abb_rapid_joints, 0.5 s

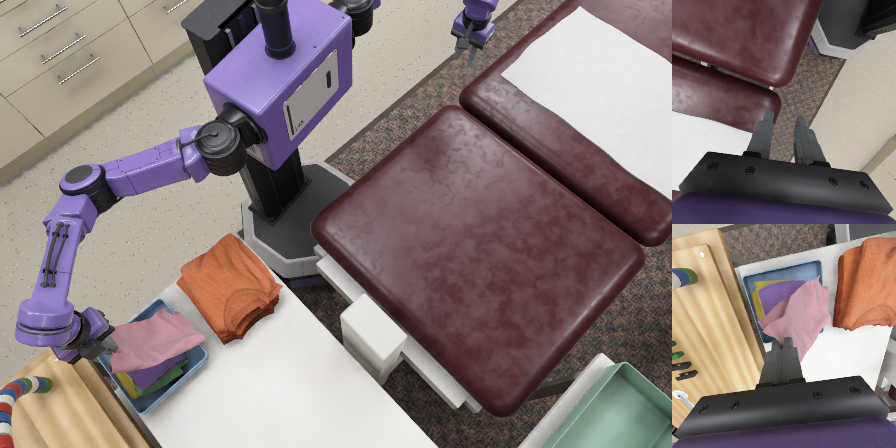R joints 91 128 111 90 -32 -142 28, 148 -706 1011, 5 1 -100, 18 98 2, 4. L joints 90 105 102 132 55 123 -105, 328 407 942, 0 0 -100, -100 0 0, 30. Torso joints 671. Base. Camera 654 -547 2024, -26 30 -92, 80 60 -4
T_ROB_R: MoveAbsJ [91.0,128.0,111.3,89.6,-32.4,-142.4,28.3], vmax, fine, tool0;
T_ROB_R: g_MoveTo 3.7;
T_ROB_L: MoveAbsJ [90.3,105.1,102.1,132.1,55.4,123.1,-105.3], vmax, fine, tool0;
T_ROB_L: g_MoveTo 30.4;
Set_torso [670.8];
Set_base [0.0,0.0,0.0];

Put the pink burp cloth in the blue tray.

T_ROB_R: MoveAbsJ [90.9,125.0,110.7,82.1,-38.2,-139.6,20.7], vmax, fine, tool0;
T_ROB_R: g_MoveTo 5.6;
T_ROB_L: MoveAbsJ [90.3,105.1,101.9,132.1,55.4,122.8,-105.1], vmax, fine, tool0;
Set_torso [672.2];
